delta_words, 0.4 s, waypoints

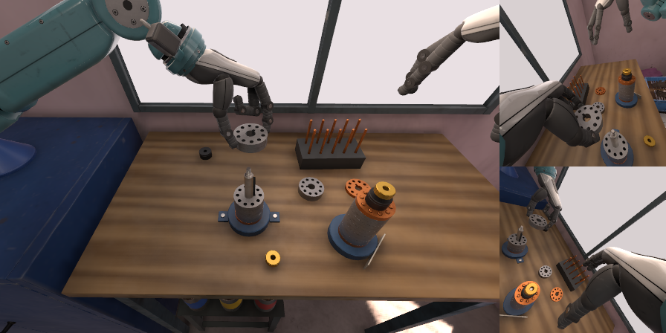R 251 143 244, 0 100 0, -40 0 91, 96, tips 15 -12 123, 21 106 124, 4 106 125. L 1 225 296, 23 92 -32, -82 0 -58, 35, tips 15 -12 124, 15 -79 125, 7 -45 63. Base. Head 1 46. Camera 1267, 0 72 69, 100 0 0

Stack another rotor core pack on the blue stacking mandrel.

R right 0t500500500 L up 26 near 39 tipnear 1 cw 35 close 15t501481498i502519497m500500500 B500500500
